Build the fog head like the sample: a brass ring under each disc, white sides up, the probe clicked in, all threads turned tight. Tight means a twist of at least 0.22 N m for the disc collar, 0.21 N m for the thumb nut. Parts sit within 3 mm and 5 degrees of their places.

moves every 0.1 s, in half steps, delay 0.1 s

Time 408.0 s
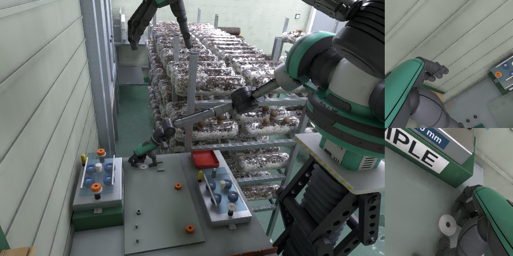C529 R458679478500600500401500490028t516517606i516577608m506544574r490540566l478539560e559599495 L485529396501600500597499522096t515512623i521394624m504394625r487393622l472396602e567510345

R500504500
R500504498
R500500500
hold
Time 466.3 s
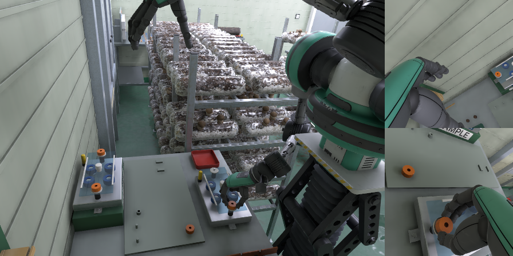C529 R544660412500600500406500534021t515529624i523565624m506564624r490543556l478542551e610621475 L486529396501600500597499522096t515512623i521394624m504394625r487393622l472396602e567510345

R496500500500398502500t499499500i500501500
R496498500500384500500t498499500i500502500m500502500
R500498500500382500500t499499499i500503500m500503500e422444623
R500498500500382502500t499499499i500502500
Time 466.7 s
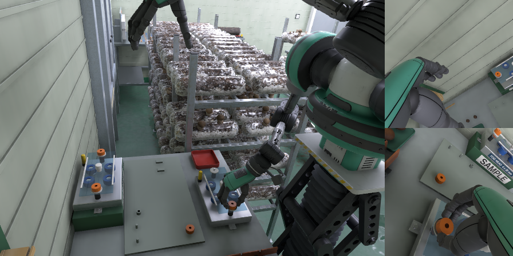C529 R544660412500600501406501465026t515526624i523567625m506566624r490543556l478542551e598614499 L486529396501600500597499522096t515512623i521394624m504394625r487393622l472396602e567510345

R500498500498382502500i499500500
R502498498498382500500i500499500
R500498500498384500500t500499500i500500501m500501500r500498502l500499501
R498496502498390500500t500498501i501501501m500501501r500497503l501498505
